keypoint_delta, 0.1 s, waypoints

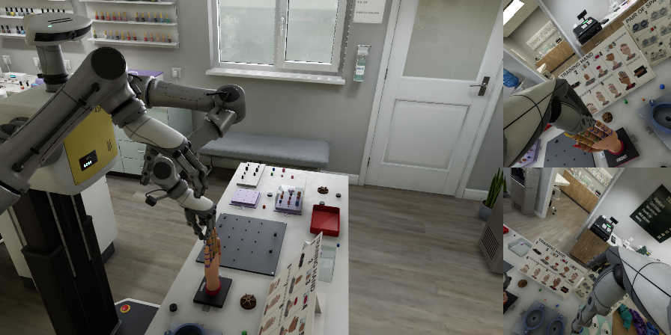R -155 379 608, 0 100 0, 97 0 -24, 104, tips 9 -10 133, 25 112 135, 7 113 135, -11 113 131. L -135 687 803, 6 100 -1, -98 6 20, 0, tips 18 -46 134, 18 -58 135, 7 -48 68, -11 -47 60. Base. Camera 951, 1 49 87, 100 -1 0

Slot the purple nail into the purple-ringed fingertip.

R500500500 L501505500500500501500500500t501475489i505526486m500500501r500500500 B500500500
